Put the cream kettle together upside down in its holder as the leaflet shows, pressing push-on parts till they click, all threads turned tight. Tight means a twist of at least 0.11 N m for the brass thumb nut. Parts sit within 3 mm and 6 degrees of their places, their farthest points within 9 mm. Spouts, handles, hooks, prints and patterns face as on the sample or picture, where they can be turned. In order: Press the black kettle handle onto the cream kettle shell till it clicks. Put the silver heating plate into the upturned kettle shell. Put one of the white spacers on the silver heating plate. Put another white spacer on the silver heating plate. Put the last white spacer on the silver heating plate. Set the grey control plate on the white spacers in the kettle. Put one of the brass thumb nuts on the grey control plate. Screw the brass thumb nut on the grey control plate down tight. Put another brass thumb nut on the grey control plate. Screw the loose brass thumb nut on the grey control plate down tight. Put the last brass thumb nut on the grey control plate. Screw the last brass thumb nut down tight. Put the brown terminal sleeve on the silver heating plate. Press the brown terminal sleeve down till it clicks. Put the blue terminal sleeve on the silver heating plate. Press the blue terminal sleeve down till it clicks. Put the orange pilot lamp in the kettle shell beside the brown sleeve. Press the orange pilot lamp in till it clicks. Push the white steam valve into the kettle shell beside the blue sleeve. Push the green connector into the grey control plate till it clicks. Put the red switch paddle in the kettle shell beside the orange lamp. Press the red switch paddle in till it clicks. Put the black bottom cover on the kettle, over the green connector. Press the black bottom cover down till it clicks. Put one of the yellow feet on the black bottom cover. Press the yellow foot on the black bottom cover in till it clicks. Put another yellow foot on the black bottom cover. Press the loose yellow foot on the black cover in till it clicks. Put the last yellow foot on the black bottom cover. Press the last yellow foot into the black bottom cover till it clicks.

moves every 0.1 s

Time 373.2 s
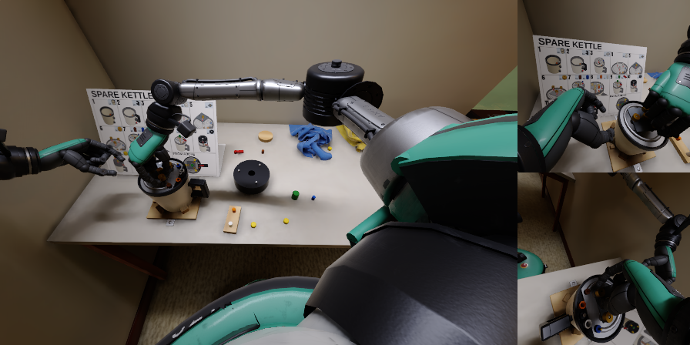C550 R434598326500600500423500436005t503533624i528560625m507545570r490542561l479540556e533541332 L402596332571570505506501400022t515479624i515428625m506457574r490460566l479461560e390563225 E468548

Rt503509499i499491498
Rt508511498i495489497
Rt510508499i495491498
hold
Ri496493497
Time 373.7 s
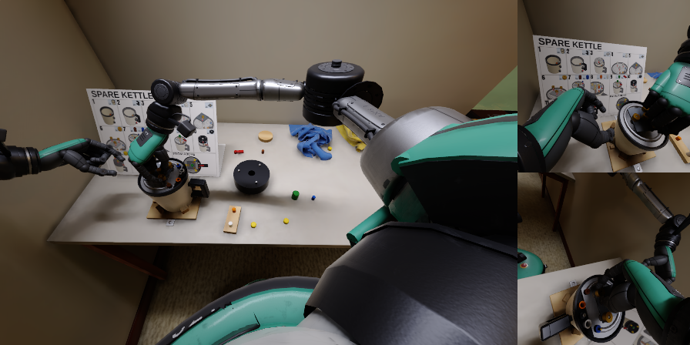C550 R434598326500600500423500436000t507537624i526556625m507545570r490542561l479540556e533541332 L402596332571570505506501400022t515479624i515428625m506457574r490460566l479461560e390563225 E468548

Rt509507498i495493497
Rt510508497i495493496
Rt511508497i495492497
Ri496491496
Rt510511496i496490496
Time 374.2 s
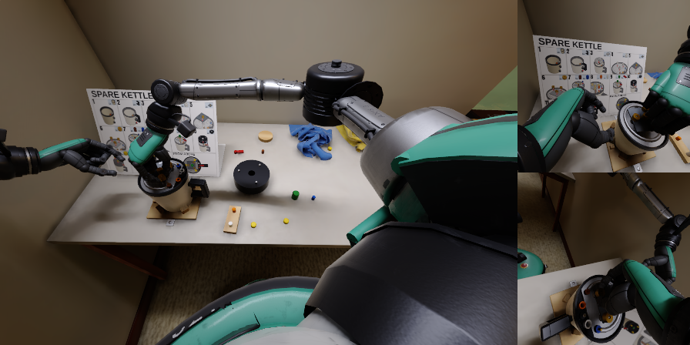C550 R434598326500600500423500436004t512533624i519559625m507545570r490542561l479540556e533541332 L402596332571570505506501400022t515479624i515428625m506457574r490460566l479461560e390563225 E468548

hold
Rt505500500i498501500
Rt503498500i499503500
Rt502496500i499505500
Rt499497500i500503500
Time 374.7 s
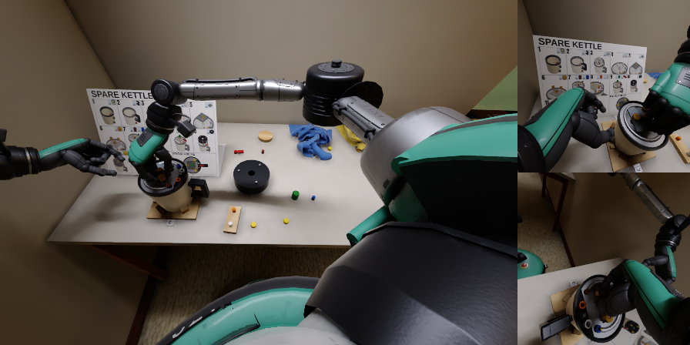C550 R434598326500600500423500436010t517530624i515563625m507545570r490542561l479540556e533541332 L402596332571570505506501400022t515479624i515428625m506457574r490460566l479461560e390563225 E468548

Rt494498500i506502500
Rt488502500i510498500
Rt487505500i512495500
Rt492507500i508494500
Rt499508499i501492499
